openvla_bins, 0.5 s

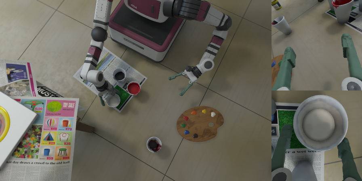R -153 44 1204, 27 55 79, -78 61 -16, 100. L 236 -25 1163, -78 58 24, -50 -81 31, 100. Camera 1245, -1 -26 -97

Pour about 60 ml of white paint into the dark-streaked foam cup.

114 92 61 128 128 128 255 128 128 128 128 128 128 255
